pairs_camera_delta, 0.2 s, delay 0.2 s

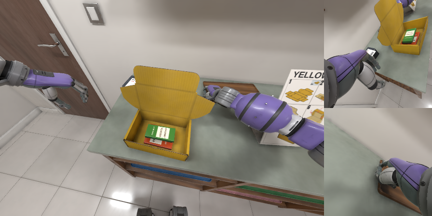R 268 -57 649, 4 41 91, 15 -90 40, 0, tips 33 78 94, 29 109 122, 5 41 64, -10 38 59. L -320 -21 401, 0 64 77, -76 49 -41, 39, tips 15 -20 124, 21 -74 125, 4 -74 125, -13 -75 122. Base. Head 0 50. Camera 1317, 0 -64 -77

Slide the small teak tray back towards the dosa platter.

R: position x=+3 y=+0 z=+0 rotation rx=-0.2 ry=+1.1 rz=+0.5 thumb thumb_x=+0 thumb_y=+0 thumb_z=+0 index index_x=+0 index_y=+0 index_z=-1 middle middle_x=+0 middle_y=+0 middle_z=+0 ring ring_x=+0 ring_y=+0 ring_z=+0 | L: position x=+0 y=+0 z=+0 grip=+1 thumb thumb_x=+0 thumb_y=+0 thumb_z=+0 middle middle_x=+0 middle_y=+1 middle_z=+0 ring ring_x=+0 ring_y=+0 ring_z=+0 | base forward=+0 left=+0 turn_left=+0.0
